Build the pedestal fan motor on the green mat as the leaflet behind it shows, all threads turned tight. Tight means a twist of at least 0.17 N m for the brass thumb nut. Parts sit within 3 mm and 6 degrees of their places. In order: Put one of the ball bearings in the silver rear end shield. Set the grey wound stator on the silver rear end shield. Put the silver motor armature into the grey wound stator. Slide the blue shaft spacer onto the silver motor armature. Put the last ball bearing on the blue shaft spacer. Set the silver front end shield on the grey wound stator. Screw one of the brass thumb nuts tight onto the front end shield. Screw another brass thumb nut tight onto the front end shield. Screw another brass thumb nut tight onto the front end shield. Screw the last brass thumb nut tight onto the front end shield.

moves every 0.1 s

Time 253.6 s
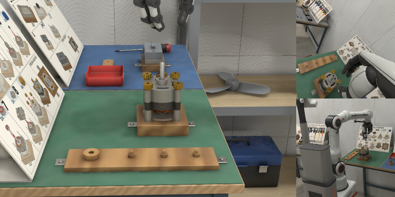C523 R510551484500600501414500448043t521535677i533599678m509599678r486557594l469556584e638483487

hold
hold
hold
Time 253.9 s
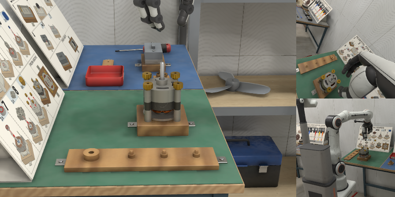C523 R510551484500600501414500448043t521535677i533599678m509599678r486557594l469556584e638483487

done
